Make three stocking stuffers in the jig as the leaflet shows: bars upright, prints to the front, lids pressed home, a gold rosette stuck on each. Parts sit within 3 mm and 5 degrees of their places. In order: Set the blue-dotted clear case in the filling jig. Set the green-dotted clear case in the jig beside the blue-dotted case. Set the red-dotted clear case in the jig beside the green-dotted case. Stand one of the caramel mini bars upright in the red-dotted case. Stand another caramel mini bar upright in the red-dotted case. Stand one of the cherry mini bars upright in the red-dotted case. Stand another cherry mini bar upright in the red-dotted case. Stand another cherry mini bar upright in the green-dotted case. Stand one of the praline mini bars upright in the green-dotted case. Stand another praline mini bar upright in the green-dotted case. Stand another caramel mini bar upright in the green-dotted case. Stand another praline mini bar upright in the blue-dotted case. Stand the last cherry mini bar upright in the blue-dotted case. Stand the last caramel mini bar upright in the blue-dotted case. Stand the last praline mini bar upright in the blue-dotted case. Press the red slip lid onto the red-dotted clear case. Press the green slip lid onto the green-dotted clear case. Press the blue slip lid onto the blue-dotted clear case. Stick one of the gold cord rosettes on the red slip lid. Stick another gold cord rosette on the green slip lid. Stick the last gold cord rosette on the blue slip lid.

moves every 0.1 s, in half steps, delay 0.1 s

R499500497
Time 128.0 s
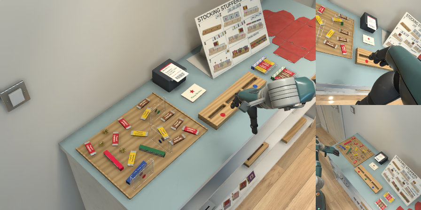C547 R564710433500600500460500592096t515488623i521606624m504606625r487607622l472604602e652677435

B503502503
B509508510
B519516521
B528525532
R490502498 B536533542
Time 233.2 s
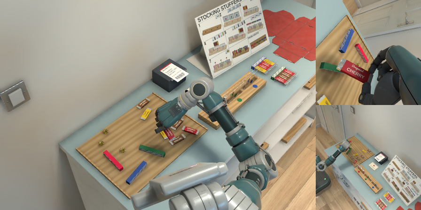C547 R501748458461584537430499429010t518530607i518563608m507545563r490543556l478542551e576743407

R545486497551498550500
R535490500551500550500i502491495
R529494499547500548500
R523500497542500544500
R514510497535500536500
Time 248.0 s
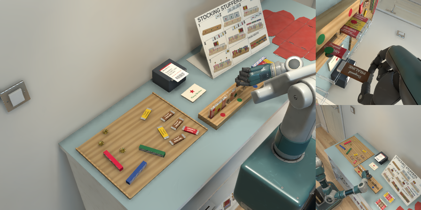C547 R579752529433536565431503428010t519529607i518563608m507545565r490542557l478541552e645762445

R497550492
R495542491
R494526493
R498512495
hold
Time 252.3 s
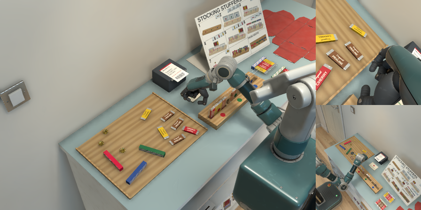C547 R529765500494599485409501541017t517524607i517569607m507544574r490540566l479539560e614761464

R441560466475530518500
R469562480484520513500
R492546492493510506500
R501522498
hold
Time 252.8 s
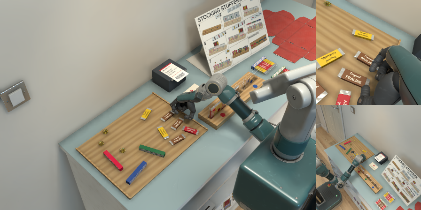C547 R518778494480594471418501558017t517524607i517569607m507544574r490540566l479539560e607770453

R499500497
hold
hold
hold
R501508498
R501518498
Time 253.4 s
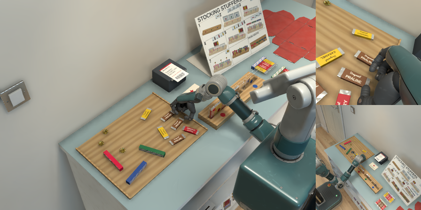C547 R518778494480594472418500558017t517524607i517569607m507544574r490540566l479539560e608770452

R501528498
R499528497
R499524497
R499516497
hold
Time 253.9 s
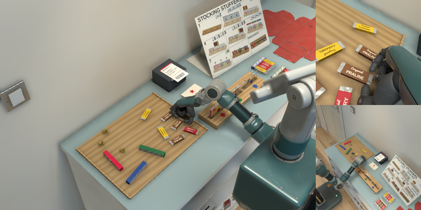C547 R518785494480594471418500558017t517524607i517569607m507544574r490540566l479539560e609771450

R501502498
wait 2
Rt500505500i501495500
hold
Ri501495500
Ri500495500
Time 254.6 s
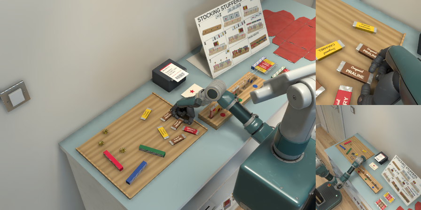C547 R518785494480594471418500558012t518527606i518565607m507544574r490540566l479539560e609771450

Rt499499500i500499500
Rt499502498i500497498m500500498r500500498l500500498
Rt500505498i501495497m500500497r500500497
Rm500500497l501500497
R502486496t500501499i500498499m500500497r500500497
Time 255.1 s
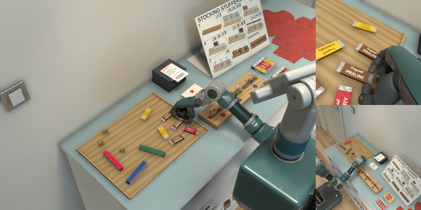C547 R518785494480594472418500558010t518529606i518563607m507544571r491540564l479539558e609771450

R500464496502498501500t500500499m500500497r500500497l501500497
R501430498504492500500m500500497
R500402500510486496500t500502500i501496499m500500497r499501497l500500498e477472549
R504390502518474493500t500503500m500500497l500501498
R508398501528460490500t500504499i501495498m500500497
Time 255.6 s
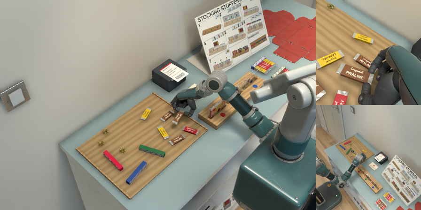C547 R518771495484595475415499552010t518529606i518563607m507544567r490540559l479539554e607768455

R514422502535448489500i501494498r500501498l500501498
R518448503541442491500i500495498m500501498
R522466505544440495500t500502499r500501499l500501499
R527474507546442500500r500501499
R535478510546444504500t500503499
